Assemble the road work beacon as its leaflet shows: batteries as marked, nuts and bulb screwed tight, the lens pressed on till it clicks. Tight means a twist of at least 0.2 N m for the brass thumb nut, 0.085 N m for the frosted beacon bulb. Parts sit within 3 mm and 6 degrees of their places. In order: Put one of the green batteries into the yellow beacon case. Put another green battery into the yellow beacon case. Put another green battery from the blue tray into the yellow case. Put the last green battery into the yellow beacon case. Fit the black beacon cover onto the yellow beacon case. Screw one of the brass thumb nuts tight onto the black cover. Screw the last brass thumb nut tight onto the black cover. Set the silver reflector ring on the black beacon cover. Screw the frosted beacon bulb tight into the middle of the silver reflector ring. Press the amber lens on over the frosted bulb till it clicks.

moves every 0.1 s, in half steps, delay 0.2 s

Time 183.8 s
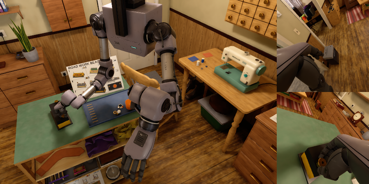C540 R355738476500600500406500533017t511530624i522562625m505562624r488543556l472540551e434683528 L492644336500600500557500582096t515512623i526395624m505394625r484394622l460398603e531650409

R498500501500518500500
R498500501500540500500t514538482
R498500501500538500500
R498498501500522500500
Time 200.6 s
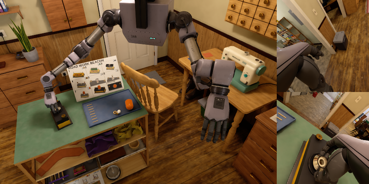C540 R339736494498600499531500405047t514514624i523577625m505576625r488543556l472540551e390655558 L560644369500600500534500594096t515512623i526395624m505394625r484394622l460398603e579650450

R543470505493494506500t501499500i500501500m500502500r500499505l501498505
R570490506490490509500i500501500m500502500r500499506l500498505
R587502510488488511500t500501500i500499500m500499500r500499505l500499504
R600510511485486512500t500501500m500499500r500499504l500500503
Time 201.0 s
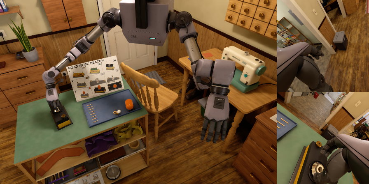C540 R347729495493600495536498407053t515512624i524581625m505581625r489541562l473538556e390651574 L560644369500600500534500594096t515512623i526395624m505394625r484394622l460398603e580650450

R604516512483486513500t500502500l500500502
R606518511483486513500i500499500m500499500
R606518511485486512500t500502500i500498500m500499500
R604516512485486512500t500503500m500499500
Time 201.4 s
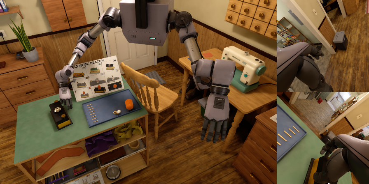C540 R368732497484597483545492411051t515514624i523580625m505580625r489540566l473538559e396649589 L560644369500600500534500594096t515512623i526395624m505394625r484394622l460398603e580650450

R606516511483486513500t500508500i500496500m500496500r500500498l500500498
R604518512482486511500t500500501i500499500m500500501r500500501l500500501
R606518511482486511500t500503500i500497500m500498500r500499500l500499500
R607518513482484511500t500499500i500499500r500500501l500500501
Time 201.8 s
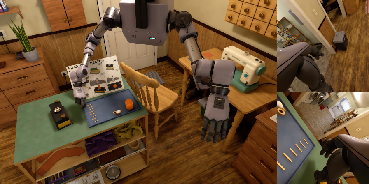C540 R390735499478593470555487417043t515519624i523577625m505577625r489540565l473538558e409655599 L560644369500600500534500594096t515512623i526395624m505394625r484394622l460398603e579650450

R607518513482484511500t500501500i500498500m500498500
R604518512482486511500m500498500
R604518512480486509500t500501500
R604518512480486509500t500503500i500499500
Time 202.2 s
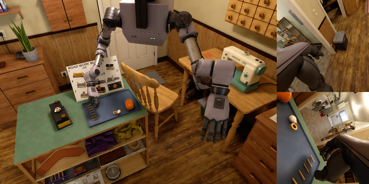C540 R411739501474586456564482426042t515518625i523575625m505576625r489540566l473538559e429661606 L560644369500600500534500594096t515512623i526395624m505394625r484394622l460398603e579650450

R602518512481486507500t500508499i500496500m500497499r500500498l500500498
R604518510481484507500t500501500i500499500m500499500r500500501l500499500
R604518512481484507500m500499500r500500501l500500501
R602518512481484507500l500500501
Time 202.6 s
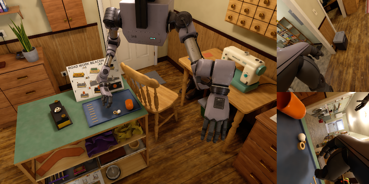C540 R433742503473577442573477435034t515523624i523572625m505574625r489540565l473537558e447663609 L560644369500600500534500594096t515512623i526395624m505394625r484394622l460398603e579650450

R596518512483486505500
R562510507488490501500
R523504502
hold
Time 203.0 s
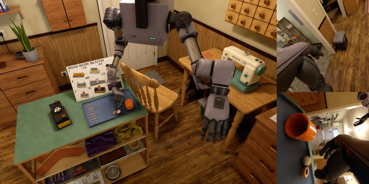C540 R452745504475568431579473445038t515520625i523574625m505574625r489540566l473537560e460664609 L561644369500600500534500594096t515512623i526395624m505394625r484394622l460398603e579650450

hold
R499518496500498500500
R496536493500496500500
R495544489500496500500
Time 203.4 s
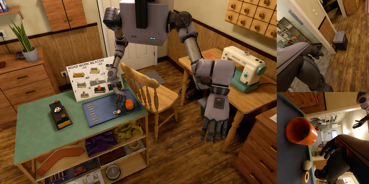C540 R452746504476568431579472446038t515520625i523574625m505574625r489540566l473537560e459664608 L560644369500600500534500594096t515512623i526395624m505394625r484394622l460398603e579650450

R496540491502496499500
R496532493
R498522494t500502500i500498500m500499500
R499512498t500506500i500495500m500495500
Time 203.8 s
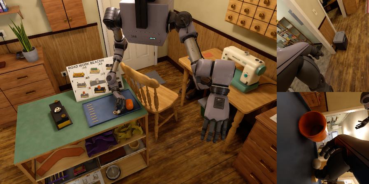C540 R451754502478568430581472448038t515520625i523574625m505574625r489540566l473537560e457669602 L560644369500600500534500594096t515512623i526395624m505394625r484394622l460398603e579650450

R499504498499502498500t500501500
Ri500495500m500495500
R499502498500500500500i500495500m500495500
Ri500495500m500495500
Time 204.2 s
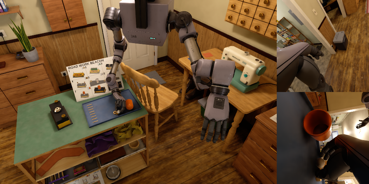C540 R451756502478568430580472447032t514521625i522569625m505569625r489540566l473537560e457669601 L560644369500600500534500594096t515512623i526395624m505394625r484394622l460398603e579650450

Ri499495500m500495500
Ri499495500m500495500
Ri499495500m500495500
Ri499494500m500495500
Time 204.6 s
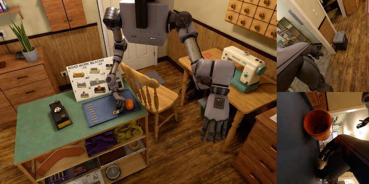C540 R451756502478568431580473447025t514522624i522562626m505562625r489540566l473537560e457669601 L560644369500600500534500594096t515512623i526395624m505394625r484394622l460398603e579650450

Ri500499500m500495500
R499502498500498500500t502506499i500498499m500499499r500500499
Rt502511498i500497498m500498498r500500497l500500498
Rt502512498i500496498
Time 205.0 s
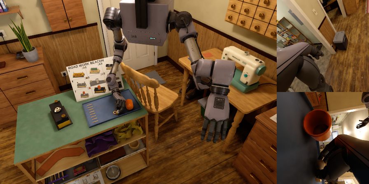C540 R451756502478568430581473448023t514521624i522560626m505559626r489540566l473537560e457669601 L560644369500600500534500594096t515512623i526395624m505394625r484394622l460398603e579650450

Rt502510499i500496499r500500497l500500497
R499498496t501508499r500500497
R499482496r500500497l500500498
R497466497i500496499m500497499r500500497l500500498
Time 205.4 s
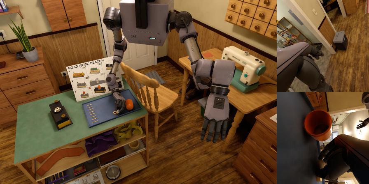C540 R451756502478568430581473448020t515524624i522559625m505559625r489540562l473538556e457669601 L560644369500600500534500594096t515512623i526395624m505394625r484394622l460398603e579650450

R489458499503502497500t500509498i500494498m500496499r500501497l500500498
R479460497508506492500
R462464496513510486500r500501498l500501498
R446472491516512483500
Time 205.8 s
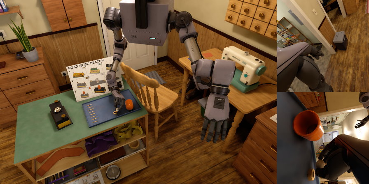C540 R449748502479571433579472446019t514525624i521559625m505559625r488541558l473538554e457667605 L560644369500600500534500594096t515512623i526395624m505394625r484394622l460398603e579650450

R436482492520514482500r500501498l500501498
R427488490524518479500
R425492489523520477500
R420492488523520477500r500501499l500501499
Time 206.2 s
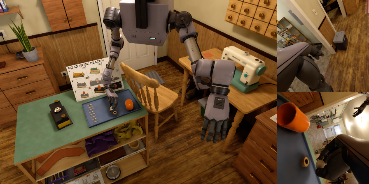C540 R436744501483582446569471434019t514525624i521559625m505559625r488542556l473539552e447666606 L560644369500600500534500594096t515512623i526395624m505394625r484394622l460398603e579650450

R418490488521520478500
R414490489521520478500
R415488491521522478500
R413488490521522478500
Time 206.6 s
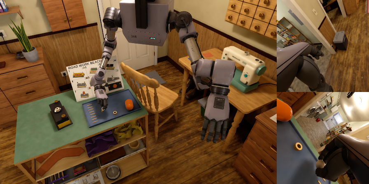C540 R420743499491592461554472421019t514525624i521559625m505559625r488543555l472540551e432665602 L560644369500600500534500594096t515512623i526395624m505394625r484394622l460398603e579650450

R414486489519524478500
R413484490519524478500
R411482490519524478500
R409480491517524479500
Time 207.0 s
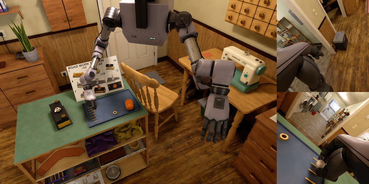C540 R402740497502597476536477410019t514525624i521559625m505559625r488543555l472540551e415661597 L560644369500600500534500594096t515512623i526395624m505394625r484394622l460398603e579650450

R411478490515526478500
R411478490515526478500
R409476491515526478500
R409474491513526478500
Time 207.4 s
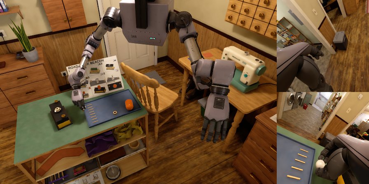C540 R383736496515598486515484403019t514525624i521559625m505559625r488543555l472540551e401655590 L560644369500600500534500594096t515512623i526395624m505394625r484394622l460398603e579650450

R409472493511528479500
R412472494511528479500
R410470495509530479500
R410470495509530479500
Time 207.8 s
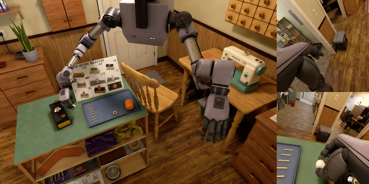C540 R365730494528595490494491401019t514525624i521559625m505559625r488543555l472540551e392650583 L560644369500600500534500594096t515512623i526395624m505394625r484394622l460398603e579650450

R412470496507528480500
R415472498505528478500
R423480497503526481500
R438492500502522485500
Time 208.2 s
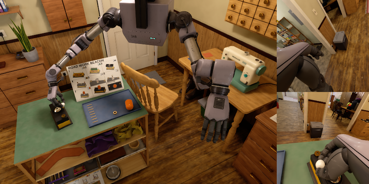C540 R347724493541590487473499404019t514525624i521559625m505559625r488543555l472540551e387648573 L560644369500600500534500594096t515512623i526395624m505394625r484394622l460398603e579650450

R459510500501516489500
R473522501500510494500t500509498i500495499m500495498l500501500
R487518499501506498500
hold
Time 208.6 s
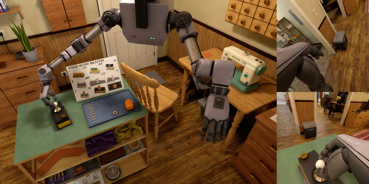C540 R338724493547586482461503408019t514525624i521559625m505559625r488543555l472540551e386649562 L560644369500600500534500594096t515512623i526395624m505394625r484394622l460398603e579650450

hold
hold
R500504500504500501500
R500506500507500502500
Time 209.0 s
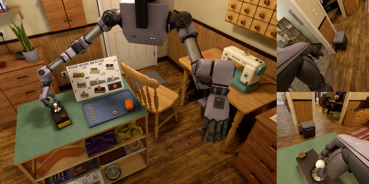C540 R337725493547586482460503408019t513525624i521559626m505559625r488543555l472540551e386650561 L560644369500600500534500594096t515512623i526395624m505394625r484394622l460398603e579650450

R502508499505500503500
R502510499
hold
hold
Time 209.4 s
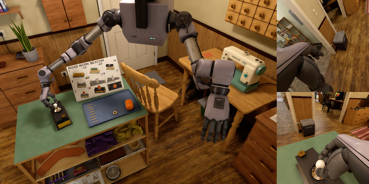C540 R337727493546588485460506409019t513525624i521559626m505559625r488543555l472540551e387651561 L560644369500600500534500594096t515512623i526395624m505394625r484394622l460398603e579650450

hold
hold
hold
R497500503500500494500
R495498503500500485500
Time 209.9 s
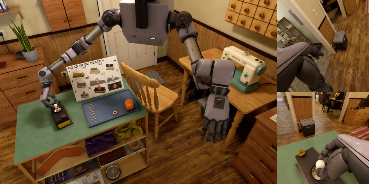C540 R337727493546588485460506409019t513525624i521559626m505559625r488543555l472540551e387651560 L560644369500600500534500594096t515512623i526395624m505394625r484394622l460398603e579650450

R496496501502500483500
R498498499500498485500
R500500500500498492500
hold
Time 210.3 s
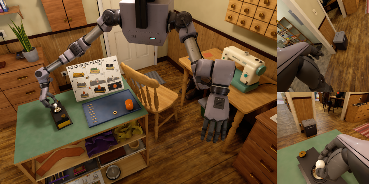C540 R337727494555583486461510409019t513525624i521559626m505559625r488543555l472540551e385649550 L560644369500600500534500594096t515512623i526395624m505394625r484394622l460398603e579650450

R501500502502500499500
hold
hold
R500504500502500499500
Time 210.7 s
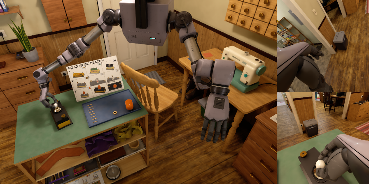C540 R337726493556582486461511408019t513525624i521559626m505559625r488543555l472540551e385648548 L560644369500600500534500594096t515512623i526395624m505394625r484394622l460398603e579650450

R500508500504500499500
R499510498504500499500
R499510498504500501500
R499510498e496484460
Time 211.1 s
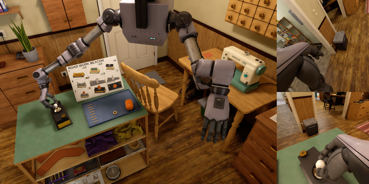C540 R337728493556582487461513409019t513525624i521559626m505559625r488543555l472540551e385648544 L560644369500600500534500594096t515512623i526395624m505394625r484394622l460398603e579650450

R504510499502500499500e492472444
R505504497t502508499m500496499e492478454
Rt502509499r500500501e498492484
Rt502510498
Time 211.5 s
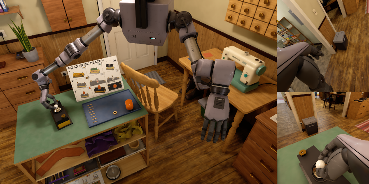C540 R337729493556582488461514409019t513524624i521558626m505559625r488543555l472540551e383643536 L560644369500600500534500594096t515512623i526395624m505394625r484394622l460398603e579650450

hold
Rt501507499i500496499m500497499
R502504499t500502500i500499500m500499500
R500504500502502499500t500499500i500501500m500501500
Re504514515
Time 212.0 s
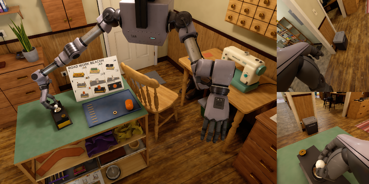C540 R337729493556582489461514409020t513524625i521559626m505559625r488543556l472540551e384643536 L560644369500600500534500594096t515512623i526395624m505394625r484394622l460398603e579650450

R502502499500500500500t500499500i500501500m500501500e507518525
Ri500501500m500502500e503512518
R498498501t500499500i500502500e501506512
R496484501501498502500t500496500i501506500m500506500l500500501e503516545
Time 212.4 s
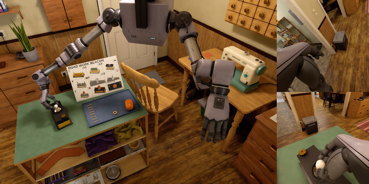C540 R337730493556582489461515409023t513523625i522561626m505561625r488543556l472540551e384646540 L560644369500600500534500594096t515512623i526395624m505394625r484394622l460398603e580650450

R499468502499492504500t501500500i500504500m500504500r500498503l500499503e504520571
R504468501498486507500t501498500i501506500m500506500r500498504l500498503
R508476498499480511500t501496500i501508500m500507500r500499505l501498505
R506488498498474515500m500507500r500499505
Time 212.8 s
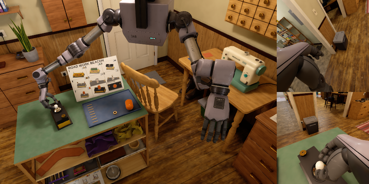C540 R337725494554584492466513407030t514521625i522566626m505566625r488541559l472539554e385649550 L560644369500600500534500594096t515512623i526395624m505394625r484394622l460398603e580650450

R504494501498468517500t501498500m500505500r500499505l500499504
R504498499496468518500t500501500
R506500498496466518500t500502500r500500502l500500502
R507502502496466518500t500503500r500500501l500500501
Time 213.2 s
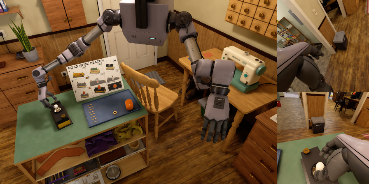C540 R338723493545590501484509402040t515518625i523573626m505573625r489540565l473538558e385649550 L560644369500600500534500594096t515512623i526395624m505394625r484394622l460398603e579650450

R506500498494466518500
R504500501495466520500
R504500501494466518500
R504500501494466516500
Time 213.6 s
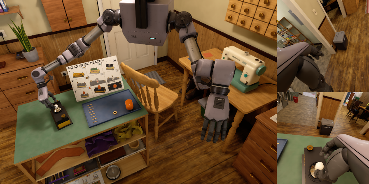C540 R338724494531595507508505400038t515520625i523573626m505573625r489540566l473538559e385649550 L560644369500600500534500594096t515512623i526395624m505394625r484394622l460398603e579650450

R502498499492466517500
R502498501492468517500
R502498501490466517500
R502500501490466517500
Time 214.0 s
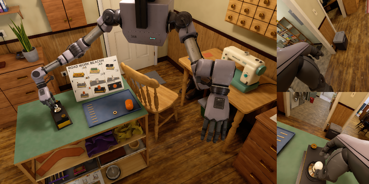C540 R338724494517598508531502405038t515520625i523573626m505573625r489540566l473538559e386650550 L560644369500600500534500594096t515512623i526395624m505394625r484394622l460398603e579650450

R502500499490466515500
R502500501490466515500
R502498499489468513500
R502498501494478510500
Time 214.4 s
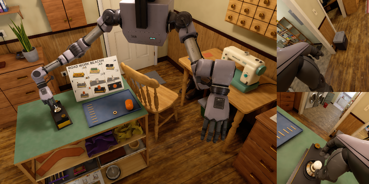C540 R338724494504600503554500416038t515520625i523573626m505573625r489540566l473538559e386650550 L560644369500600500534500594096t515512623i526395624m505394625r484394622l460398603e579650450

hold
R500500500500498500500
hold
hold
